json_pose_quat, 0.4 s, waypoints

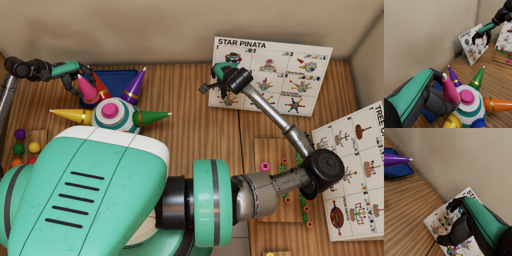R 477 -266 233, 0 -1 -100, 97 25 0, 69, tips 15 5 125, 24 89 125, 7 89 125, -10 40 66, -21 39 59. L 439 176 301, -28 -37 -89, -81 59 1, 37, tips 15 -19 124, 24 -70 125, 6 -72 125, -10 -42 56, -22 -42 51. Base. Camera -131 -160 1312, 38 0 -92, -2 -100 0
{"right": {"position": [0.477, -0.266, 0.233], "rotation": [0.005, 0.613, 0.790, -0.005], "gripper": 0.069, "thumb": [0.015, 0.005, 0.125], "index": [0.024, 0.089, 0.125], "middle": [0.007, 0.089, 0.125], "ring": [-0.010, 0.040, 0.066], "little": [-0.021, 0.039, 0.059]}, "left": {"position": [0.439, 0.176, 0.301], "rotation": [0.214, 0.441, -0.866, 0.103], "gripper": 0.037, "thumb": [0.015, -0.019, 0.124], "index": [0.024, -0.070, 0.125], "middle": [0.006, -0.072, 0.125], "ring": [-0.010, -0.042, 0.056], "little": [-0.022, -0.042, 0.051]}, "base": [0.000, 0.000, 0.000]}

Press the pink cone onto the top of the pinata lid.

{"right": {"little": [-0.021, 0.039, 0.058]}, "left": {"position": [0.427, 0.147, 0.290], "rotation": [0.220, 0.406, -0.882, 0.098], "gripper": 0.023, "thumb": [0.017, -0.045, 0.118], "index": [0.023, -0.057, 0.122], "middle": [0.006, -0.059, 0.121], "ring": [-0.010, -0.042, 0.057]}}
